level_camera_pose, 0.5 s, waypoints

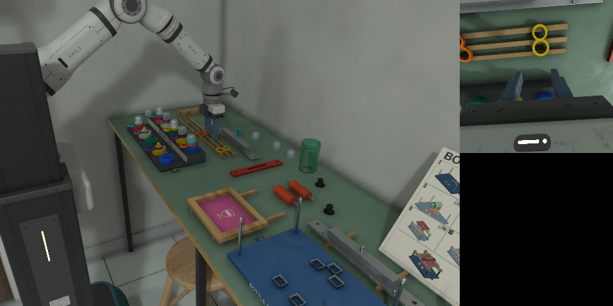R -49 544 1247, 0 100 0, 50 0 -87, 48. Base. Camera 631, 2 45 89, 100 -3 0
R488636562500600500550500413048 B500500500

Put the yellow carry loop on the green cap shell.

R496647563501600500550500413048
